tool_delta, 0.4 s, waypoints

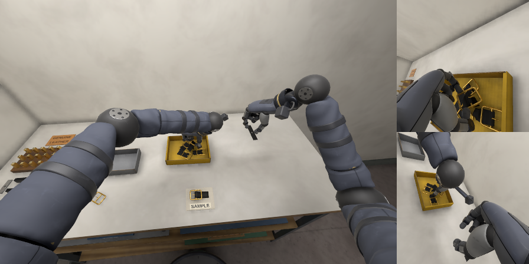R 197 400 405, 0 100 0, -71 0 70, 12, tips 15 27 124, 16 66 125, 6 44 74, -10 40 66, -22 39 60. L -30 573 473, -11 98 -13, 69 -2 -72, 21, tips 18 -21 107, 17 -70 108, 6 -45 63, -10 -44 56, -22 -42 50. Base. Head 0 46. Camera 620, 0 72 69, 100 0 0

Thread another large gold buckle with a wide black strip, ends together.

R500501500500500500501t500500499i499501500m499500500r500500500l500500499 L514500504500508500485t500493497i501509496m500500500r500500500l500500500 B500500500
